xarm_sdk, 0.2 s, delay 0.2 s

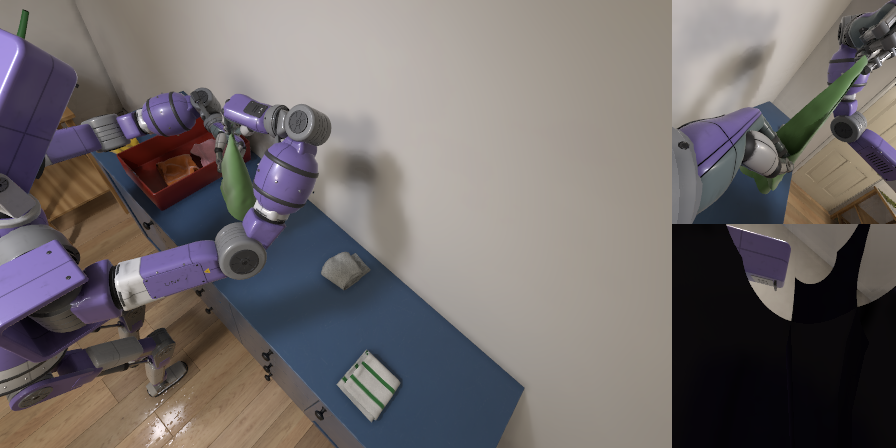R 503 -115 451, -1 53 -85, -35 79 50, 0, tips 10 44 124, 18 50 125, 7 45 63, -10 43 56. L 504 -58 274, -77 -56 -30, -58 81 -1, 0, tips 15 -39 125, 16 -52 126, 6 -44 69, -10 -41 61. Base. Camera 180 -614 1000, 49 26 -83, 67 -73 16
right.set_servo_cartesian([503.1, -114.8, 451.3, 149.7, 10.5, -162.1])
right.set_gripper_position(0)
right.move_thumb(9.7, 44.0, 123.5)
right.move_index(17.7, 49.6, 125.1)
right.move_middle(6.5, 44.7, 63.0)
right.move_ring(-10.0, 42.7, 55.9)
left.set_servo_cartesian([504.1, -57.9, 274.0, -179.0, -72.7, -145.2])
left.set_gripper_position(0)
left.move_thumb(14.7, -38.9, 125.0)
left.move_index(16.4, -52.4, 125.9)
left.move_middle(6.4, -43.5, 68.8)
left.move_ring(-10.2, -40.7, 61.0)
base.move(0.0, 0.0, 0.0)

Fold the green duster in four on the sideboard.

right.set_servo_cartesian([503.2, -114.7, 451.5, 149.7, 10.5, -162.1])
right.move_thumb(16.8, 65.1, 114.3)
right.move_index(20.6, 28.8, 115.0)
right.move_middle(6.5, 44.8, 63.0)
right.move_ring(-10.0, 42.2, 56.0)
left.set_servo_cartesian([506.5, -53.7, 273.0, -179.0, -72.7, -145.2])
left.move_thumb(14.9, -46.2, 122.7)
left.move_index(17.3, -45.0, 123.0)
left.move_ring(-10.2, -40.7, 60.9)
base.move(0.2, 0.0, 0.0)
